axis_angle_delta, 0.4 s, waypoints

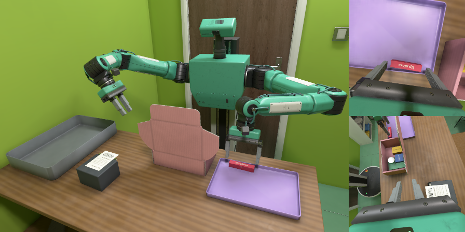R 710 -220 246, 0 55 -84, 100 -1 0, 30. L 618 243 58, 20 0 -98, -4 -100 -1, 107. Base. Camera 1400 345 621, -81 -40 -43, -42 91 -7

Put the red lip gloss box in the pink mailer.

right position: 0.0 0.0 0.0
left position: 0.3 -0.2 -3.8; rotation: -0.08 -0.54 -0.84 0.4
base: 0.0 0.0 0.0
